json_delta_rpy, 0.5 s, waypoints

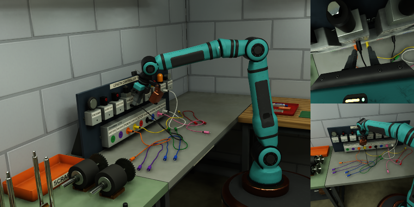R 607 451 210, 42 8 -90, 18 -98 0, 32. Camera -695 1761 668, 64 -72 -25, -75 -65 -5

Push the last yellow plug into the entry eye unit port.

{"arm": {"position": {"x": -1.3, "y": -198.9, "z": 7.2}, "rotation": {"roll": 0.0, "pitch": 0.3, "yaw": -24.8}}}
